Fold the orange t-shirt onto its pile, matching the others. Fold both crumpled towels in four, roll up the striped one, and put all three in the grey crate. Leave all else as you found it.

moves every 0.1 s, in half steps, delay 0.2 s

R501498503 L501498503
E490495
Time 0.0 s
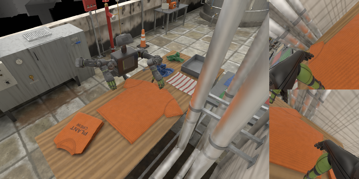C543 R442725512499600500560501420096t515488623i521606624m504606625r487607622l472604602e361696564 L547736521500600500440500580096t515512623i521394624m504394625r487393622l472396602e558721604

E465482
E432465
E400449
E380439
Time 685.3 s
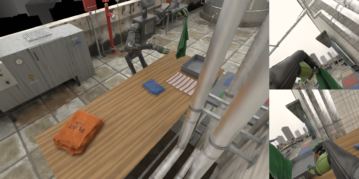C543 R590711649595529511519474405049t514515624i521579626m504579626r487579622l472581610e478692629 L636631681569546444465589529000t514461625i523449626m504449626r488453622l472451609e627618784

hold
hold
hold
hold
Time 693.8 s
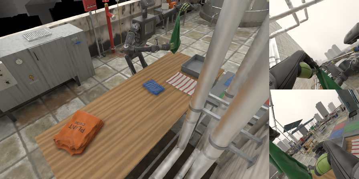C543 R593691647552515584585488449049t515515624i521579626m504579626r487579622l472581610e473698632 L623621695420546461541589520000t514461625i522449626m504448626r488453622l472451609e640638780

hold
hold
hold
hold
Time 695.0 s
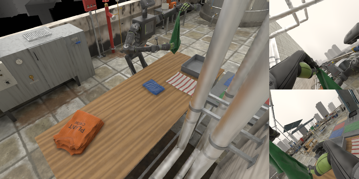C543 R593691647552515584585488449049t515515624i521579626m504579626r487579622l472581610e473698632 L623621695420546461541589520000t514461625i522449626m504448626r488453622l472451609e640638780

hold
hold
hold
hold
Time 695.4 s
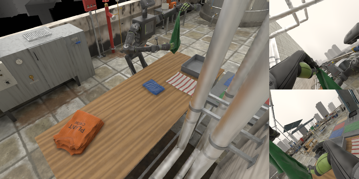C543 R593691647552515584585488449049t515515624i521579626m504579626r487579622l472581610e473698632 L623621695420546461541589520000t514461625i522449626m504448626r488453622l472451609e640638780

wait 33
Re506512503
Re509528508
R499498504e511536511
Re514538514
Re516538516
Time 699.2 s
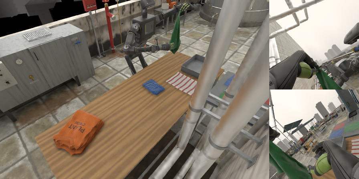C543 R593691647552515584585488449049t515515624i521579626m504579626r487579622l472581610e473701633 L623621695420546461541589520000t514461625i522449626m504448626r488453622l472451609e640638780

Re516536516
R497498500 L500498503500496500500
R493498499500504500500 L503498503500492500500
R490496499500508500500 L506498503500486500500
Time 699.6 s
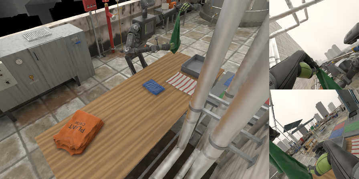C543 R592691646553515584585488449049t515515624i521579626m504579626r487579622l472581610e476709636 L624621695420546460541589520000t514461625i522449626m504448626r488453622l472451609e640638780

R489494497500510500500 L506498503500482500500
R487494496500510500500 L506496503499480499500
R487496496500510500500 L506496503499482499500
R490496496500510500500 L507498501500482500500
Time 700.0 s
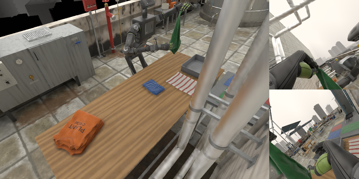C543 R591691645557515580582488444049t515515624i521579626m504579626r487579622l472581610e472708636 L625621695425546452538589525000t514461625i522449626m504448626r488453622l472451609e640638784

R492496497500510500500 L508500500500480500500
R490496496500512500500 L507498501500480500500
R490494499500512500500 L506496503500480500500
R490494499500510500500 L504498501500480500500
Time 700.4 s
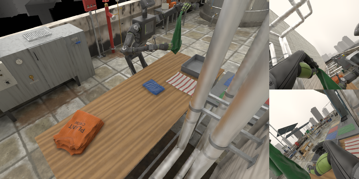C543 R589690644565515575576488437049t515515624i521579626m504579626r487579622l472581610e467704637 L628621694434546441534589530000t514461625i522449626m504448626r488453622l472451609e640638793

R492494500500510500500 L506498500500482500500
R493496501500512500500 L507498499500482500500
R493496499499512499500 L506498500500480500500
R493494499500510500500 L504498501499480499500
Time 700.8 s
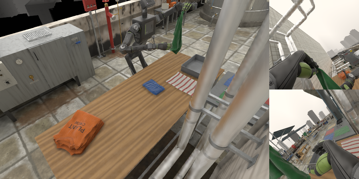C543 R588690643570515570572488431049t515515624i521579626m504579626r487579622l472581610e464701636 L629621693442546433530589535000t514461625i522449626m504448626r488453622l472451609e639639798

R492494503500510500500e486468494 L504498501499482499500
R493492510e494500503 L504496499500482500500
R494494506500508500500e500538514 L504496499500480500500
R496498501501512501500e500546517 L503498497500480500500
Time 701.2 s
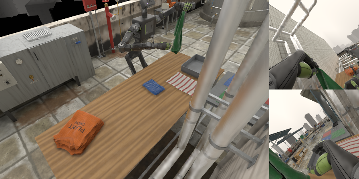C543 R587689644575515564566488426049t515515624i521579626m504579626r487579622l472581610e460695635 L632621693454546424524589539000t514461625i522450626m504447626r488453622l472451609e638640804

R494496500500514500500 L504500499500480500500
R496494501500512500500 L504498499500482500500
R496494504500510500500 L503496497500482500500
R496494504500510500500 L503496497500480500500
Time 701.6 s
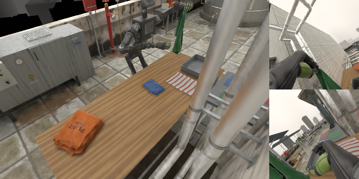C543 R586688643581515557559488420049t515515624i521579626m504579626r487579622l472581610e460704639 L633621691465546418518589542000t514461625i522450626m504447626r488453622l472451609e636640808

R496496504500512500500 L503498497499480499500
R496496504499510499500 L503498497499482499500
R496494504500510500500 L503498497500482500500
R497494506500510500500 L503498497500480500500
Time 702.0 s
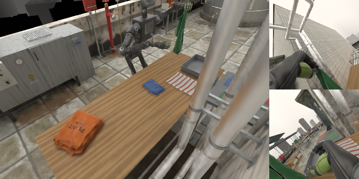C543 R586688643585515550552488415049t515515624i521579626m504579626r487579622l472581610e461712643 L635621690477545414512589544000t514461625i522450626m504447626r488453622l472451609e635640812

R497496506500512500500 L503498497500480500500
R497494506500510500500 L501498496500482500500
R496494504500510500500 L501498496500482500500
R497494506500510500500 L501496496500480500500
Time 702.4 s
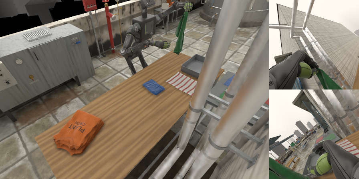C543 R585687644589515543545488412049t515515624i521579626m504579626r487579622l472581610e463717646 L637621689489545412506589545000t514461625i522450626m504447626r488453622l472451609e634640813

R497496506500510500500e514520511 L500496494500480500500
R499494507499510499500e516518510 L500498494500482500500
R500494506500510500500 L500498494499482499500
R500494508500510500500 L500498494499480499500
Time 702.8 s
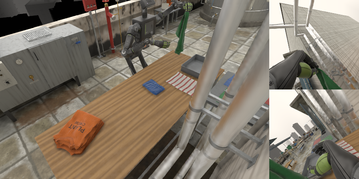C543 R585686644592515535537488408049t515515624i521579626m504579626r487579622l472581610e467723649 L638621687503545411499589545000t514461625i522450626m504447626r488453622l472451609e632637814

R500494508500510500500 L500498494500480500500
R501494510500508500500 L500498494500482500500
R503494511500508500500 L500498494500482500500e500492489
R504494513500510500500 L501496493500480500500e506496486
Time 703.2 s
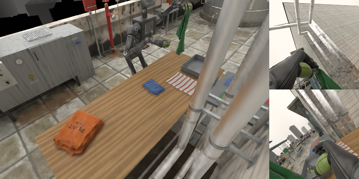C543 R586685645595515529530488405049t515515624i521579626m504579626r487579622l472581610e472727651 L639621686515545412492589544000t514461625i522450626m504447626r488453622l472451609e632635813

R504494513500510500500 L500498492500480500500
R504494513500510500500 L500498492500480500500e508498480
R506494514500510500500 L499498493500482500500
R506494514499510499500 L499498493500482500500
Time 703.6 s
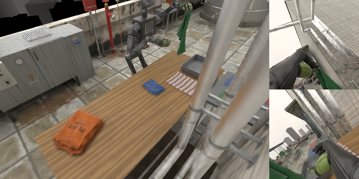C543 R587684647596515522524488404049t515515624i521579626m504579626r487579622l472581610e477730654 L640621684527545415487589543000t514461625i522450626m504447626r488453622l472451609e632634811

R507494516499510499500 L499496493499480499500
R507492516500508500500 L499496490499480499500
R507492516499508501500 L499498490500482500500
R507494516499510501500 L499498490500482500500
